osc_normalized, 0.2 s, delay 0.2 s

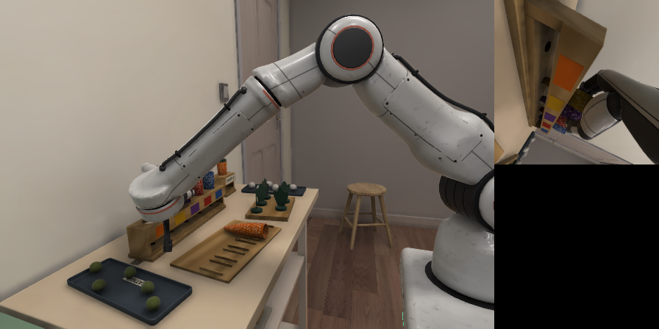R 760 0 877, 6 -98 -21, 100 7 -1, 38, tips 22 35 177, 34 93 178, 9 95 178, -15 61 79, -31 60 72. Base. Camera 227 621 1103, 44 -88 -19, -90 -44 -4

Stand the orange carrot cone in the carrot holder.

[-0.042, -0.006, 0.172, 0.123, -0.123, -0.140, 0.18, 0.000, 0.000, 0.000, -0.006, -0.002, 0.000, 0.000, 0.000, 0.000, 0.000, -0.006, 0.018, 0.005, -0.014, 0.026, 0.000, 0.000, 0.000]
